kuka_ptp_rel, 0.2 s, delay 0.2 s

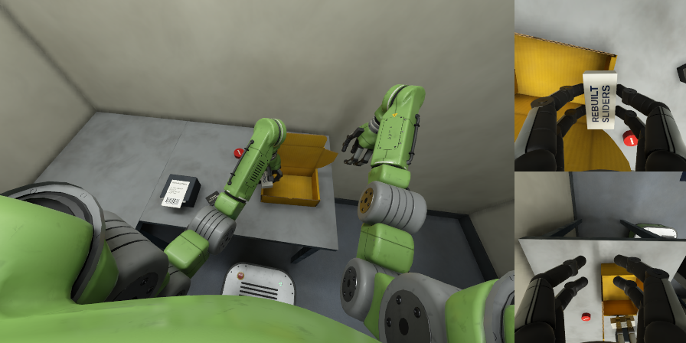R joints 11 16 72 20 134 140 -67, 588 -266 176, -1 14 -99, -100 -8 0, 40, tips 19 -28 147, 18 28 147, -18 28 147, -18 -28 147. L joints -21 -7 59 63 115 154 61, 480 44 106, 0 1 -100, -25 97 1, 39, tips 19 27 146, 18 -28 146, -18 -26 147, -18 28 146. Torso joints 769. Base. Head 10 58. Camera 103 11 751, 52 9 -85, 17 -98 0

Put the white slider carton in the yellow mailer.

R: PTP_REL {A1 -0.04, A2 -0.14, A3 0.18, A4 0.03, A5 -0.07, A6 0.07, A7 -0.01}
R: GRIP(40.2)
L: PTP_REL {A1 -3.86, A2 6.55, A3 -5.51, A4 -2.05, A5 2.54, A6 -3.24, A7 2.82}
L: GRIP(23.6)
